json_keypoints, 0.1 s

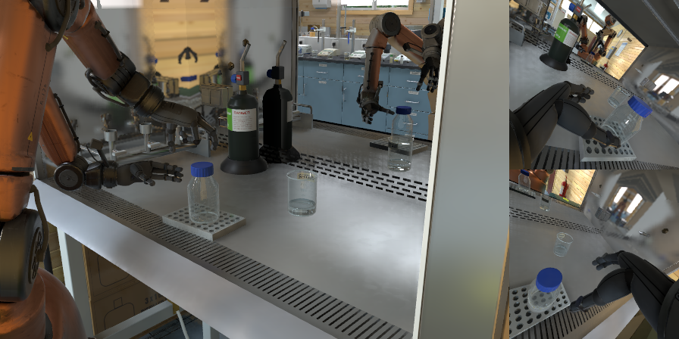R 487 10 206, 34 11 -93, 60 -79 13, 76, tips 13 -5 105, 19 83 105, 5 83 105, -8 34 55. L 512 150 100, 27 -95 -13, -96 -27 2, 81, tips 12 11 103, 18 -90 104, 3 -90 105, -11 -90 102. Camera -122 -777 475, 67 67 -31, 70 -71 -1
{"right": {"points": [446.7, -3.5, 318.1, 458.5, 47.2, 200.0, 516.0, -28.1, 212.0], "thumb": [12.5, -4.9, 104.7], "index": [19.4, 83.4, 104.9], "middle": [4.9, 83.1, 105.1], "ring": [-8.4, 33.7, 55.3]}, "left": {"points": [480.2, 265.0, 115.6, 464.0, 136.6, 101.4, 560.8, 164.1, 99.2], "thumb": [12.3, 10.7, 102.7], "index": [17.7, -89.5, 103.9], "middle": [3.0, -90.2, 104.9], "ring": [-10.7, -90.3, 102.3]}}

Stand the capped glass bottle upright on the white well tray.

{"right": {"points": [447.0, -3.8, 318.0, 458.8, 47.1, 199.8, 516.4, -28.4, 211.8], "thumb": [12.4, -5.3, 104.4], "index": [19.3, 83.9, 105.2], "middle": [4.8, 83.5, 104.6], "ring": [-8.4, 33.8, 54.8]}, "left": {"points": [479.1, 272.4, 121.2, 463.0, 144.1, 107.0, 559.4, 171.4, 104.8], "thumb": [12.4, 11.4, 102.7], "index": [17.4, -90.2, 103.2], "ring": [-10.6, -89.4, 102.2]}}
